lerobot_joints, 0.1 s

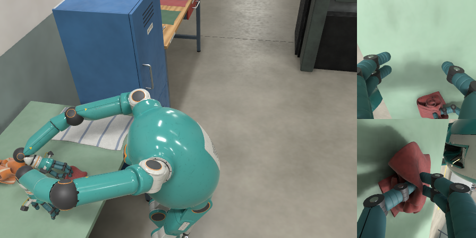R joints 107 29 -103 38 -35 111 39, 477 -94 842, -78 15 -61, -60 10 80, 3, tips 0 -8 144, 12 11 146, -12 11 147. L joints 135 58 -114 94 -63 68 18, 533 156 916, -1 0 -100, 83 -56 -1, 79, tips 0 49 145, 12 -47 147, -12 -48 147. Torso joints 410. Base. Camera 52 1077 2128, -9 -75 -66, -99 16 -5
{"right_j1.pos": 107.1, "right_j2.pos": 28.7, "right_j3.pos": -102.8, "right_j4.pos": 38.4, "right_j5.pos": -34.7, "right_j6.pos": 110.6, "right_j7.pos": 39.3, "right_grip.pos": 2, "right_thumb_x.pos": 0.0, "right_thumb_y.pos": -8.4, "right_thumb_z.pos": 143.6, "right_index_x.pos": 11.5, "right_index_y.pos": 11.3, "right_index_z.pos": 146.5, "right_middle_x.pos": -11.5, "right_middle_y.pos": 11.4, "right_middle_z.pos": 146.8, "left_j1.pos": 134.7, "left_j2.pos": 58.0, "left_j3.pos": -113.8, "left_j4.pos": 94.3, "left_j5.pos": -63.5, "left_j6.pos": 67.8, "left_j7.pos": 18.2, "left_grip.pos": 63, "left_thumb_x.pos": 0.0, "left_thumb_y.pos": 48.8, "left_thumb_z.pos": 145.4, "left_index_x.pos": 11.5, "left_index_y.pos": -47.3, "left_index_z.pos": 146.8, "left_middle_x.pos": -11.5, "left_middle_y.pos": -47.7, "left_middle_z.pos": 146.6, "t1.pos": 409.6, "forward.pos": 0.0, "left.pos": 0.0, "turn_left.pos": 0.0}

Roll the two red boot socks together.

{"right_j1.pos": 107.2, "right_j2.pos": 29.8, "right_j3.pos": -102.7, "right_j4.pos": 40.9, "right_j5.pos": -34.5, "right_j6.pos": 109.4, "right_j7.pos": 40.2, "right_grip.pos": 0, "right_thumb_x.pos": 0.0, "right_thumb_y.pos": -0.7, "right_thumb_z.pos": 140.5, "right_index_x.pos": 11.5, "right_index_y.pos": 2.9, "right_index_z.pos": 142.5, "right_middle_x.pos": -11.5, "right_middle_y.pos": 1.4, "right_middle_z.pos": 142.7, "left_j1.pos": 134.7, "left_j2.pos": 57.9, "left_j3.pos": -113.8, "left_j4.pos": 94.3, "left_j5.pos": -63.5, "left_j6.pos": 67.8, "left_j7.pos": 18.3, "left_grip.pos": 63, "left_thumb_x.pos": 0.0, "left_thumb_y.pos": 48.8, "left_thumb_z.pos": 145.4, "left_index_x.pos": 11.5, "left_index_y.pos": -47.3, "left_index_z.pos": 146.8, "left_middle_x.pos": -11.5, "left_middle_y.pos": -47.7, "left_middle_z.pos": 146.6, "t1.pos": 409.6, "forward.pos": 0.0, "left.pos": 0.0, "turn_left.pos": 0.0}
